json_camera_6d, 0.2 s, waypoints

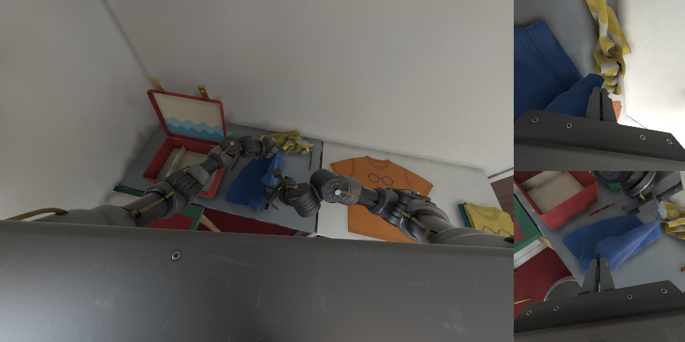R 50 69 672, -39 -5 92, 67 -70 24, 5. L 93 -105 857, 64 -4 77, 56 -67 -49, 2. Base. Head 3 61. Camera 803, 0 -48 -88
{"right": {"position": [0.050, 0.069, 0.672], "rotation": [-0.634, -0.708, -0.312, 0.667, -0.704, 0.243], "gripper": 0.005}, "left": {"position": [0.093, -0.105, 0.857], "rotation": [-0.535, -0.740, 0.409, 0.555, -0.672, -0.490], "gripper": 0.002}, "base": [0.000, 0.000, 0.000], "head": [0.053, 1.066]}

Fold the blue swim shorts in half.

{"right": {"position": [0.034, 0.070, 0.681], "rotation": [-0.620, -0.725, -0.299, 0.681, -0.687, 0.254], "gripper": 0.006}, "left": {"position": [0.085, -0.105, 0.860], "rotation": [-0.535, -0.738, 0.410, 0.557, -0.674, -0.486], "gripper": 0.000}, "base": [0.000, 0.000, 0.000], "head": [0.054, 1.066]}
